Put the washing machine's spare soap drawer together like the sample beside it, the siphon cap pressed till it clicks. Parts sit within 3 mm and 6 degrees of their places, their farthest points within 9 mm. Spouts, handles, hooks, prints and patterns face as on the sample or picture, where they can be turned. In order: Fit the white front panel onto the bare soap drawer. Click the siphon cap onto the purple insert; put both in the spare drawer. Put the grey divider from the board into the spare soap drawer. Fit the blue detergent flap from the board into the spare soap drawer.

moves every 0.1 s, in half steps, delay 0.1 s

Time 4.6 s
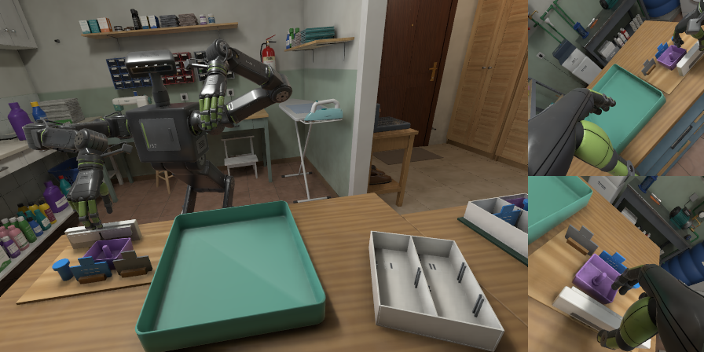C524 R376591397500600500511500401064t515507624i524586625m506587625r490540566l479539559e303541457 L456537443500600500516500599096t515512623i521394624m504394625r487393622l472396602e512523512

R499500502t500501500i500499500m500499500
R500508504t500512500i500488500m500488500
R504518506500498500500
R502526505t500501500i500497500m500496500
R501530503t501508499i499496500m500496499r500500499
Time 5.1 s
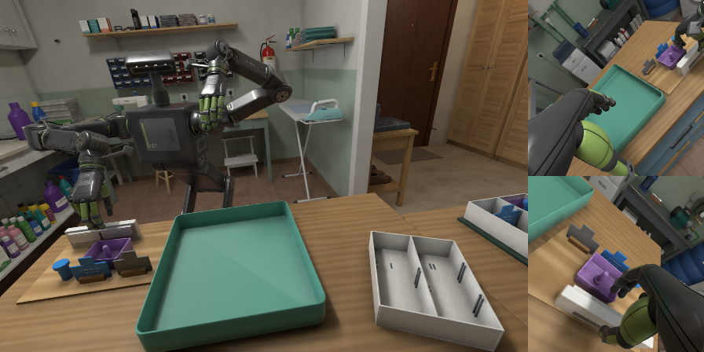C524 R376593398500600500512500401047t515516625i524577626m506578626r490540566l479539559e303542457 L456537443500600500516500599096t515512623i521394624m504394625r487393622l472396602e512523512

R499530502t500503500i500497500m500497500r499500500
R499524502m500496500r499500500
R498512504t500507499i500495499m500496499
Rt501518496i499490498m500491497r500500497l500500498
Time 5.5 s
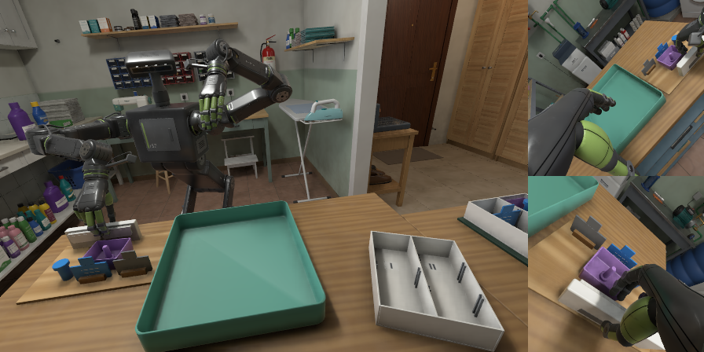C524 R376600398500600500512500401039t515520624i524574626m506574625r490540566l479539559e304546457 L456537443500600500516500599096t515512623i521394624m504394625r487393622l472396602e512523512

Rt500499500i500501500m500501500r501500500l500500501
Rm500503501l500500501
Rt500499501i500500501m500501501
Rt501517496i499491498m500492498r500500498l500500498
